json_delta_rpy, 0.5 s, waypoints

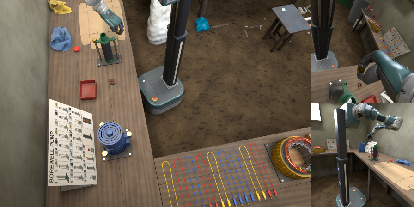R 334 -12 1102, -1 0 -100, -56 83 1, 16, tips 16 31 124, 24 61 125, 6 62 125, -10 43 56, -22 42 51. Base. Camera 603 884 2036, -23 -37 -90, -88 48 3

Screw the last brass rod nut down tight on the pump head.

{"arm": {"position": {"x": 23.9, "y": -16.4, "z": -23.0}, "rotation": {"roll": 0.0, "pitch": 0.0, "yaw": 8.7}, "grip": 0.01, "thumb": {"thumb_x": 2.8, "thumb_y": 22.1, "thumb_z": -8.1}, "index": {"index_x": -2.4, "index_y": -13.0, "index_z": -4.8}, "middle": {"middle_x": 0.0, "middle_y": -10.6, "middle_z": -4.7}, "ring": {"ring_x": -0.2, "ring_y": -0.6, "ring_z": -0.3}, "little": {"little_x": 0.3, "little_y": 0.0, "little_z": -0.1}}, "base": {"forward": -0.1, "left": -0.1, "turn_left": 0.0}}
